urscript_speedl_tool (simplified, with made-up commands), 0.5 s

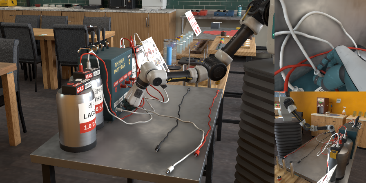R -47 581 1633, -49 57 66, -20 66 -72, 6, tips 15 31 124, 16 62 125, 6 43 70, -10 40 64, -21 40 57. Base. Camera 630, 0 30 95, 100 0 0

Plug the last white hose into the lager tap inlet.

speedl(in_tool([0.009, 0.000, -0.008, -0.04, -0.07, 0.05]), a=5)
rq_move(227)
set_thumb([-0.001, -0.002, 0.000])
set_index([-0.001, 0.003, 0.000])
set_middle([0.000, 0.000, 0.006])
set_ring([0.000, -0.001, 0.002])
set_little([-0.001, 0.000, 0.002])
set_base([0.000, 0.000, 0.000])
